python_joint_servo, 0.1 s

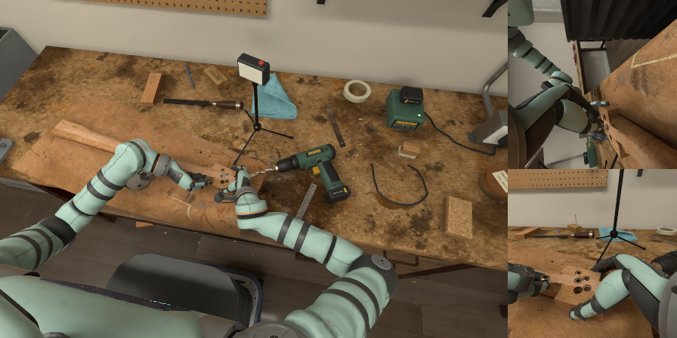R joints 36 45 -66 118 16 -61 139, 423 -40 26, 17 69 -71, 97 -23 1, 67, tips 13 -2 105, 18 78 106, 4 78 106. L joints 22 25 -26 108 103 -82 -81, 396 20 62, 49 -53 -69, 65 75 -12, 0, tips 12 -30 105, 13 -49 105, 5 -37 61. Torso joints 335. Base. Camera 119 -211 750, 44 12 -89, 20 -98 -4
right.servo_j([0.635, 0.789, -1.160, 2.067, 0.274, -1.067, 2.426])
right.gripper.move(0.067)
right.move_thumb(0.013, -0.002, 0.105)
right.move_index(0.018, 0.078, 0.106)
right.move_middle(0.004, 0.078, 0.106)
left.servo_j([0.385, 0.433, -0.454, 1.881, 1.790, -1.434, -1.407])
left.gripper.move(0.000)
left.move_thumb(0.012, -0.030, 0.105)
left.move_index(0.013, -0.049, 0.105)
left.move_middle(0.005, -0.037, 0.061)
torso.move(0.335)
base.move(0.000, 0.000, 0.000)

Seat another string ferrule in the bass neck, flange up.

right.servo_j([0.637, 0.792, -1.159, 2.069, 0.282, -1.066, 2.425])
right.gripper.move(0.052)
right.move_thumb(0.014, 0.024, 0.105)
right.move_index(0.017, 0.060, 0.106)
right.move_middle(0.003, 0.068, 0.106)
left.servo_j([0.373, 0.371, -0.432, 1.840, 1.807, -1.449, -1.576])
left.move_thumb(0.012, -0.033, 0.104)
left.move_index(0.013, -0.046, 0.105)
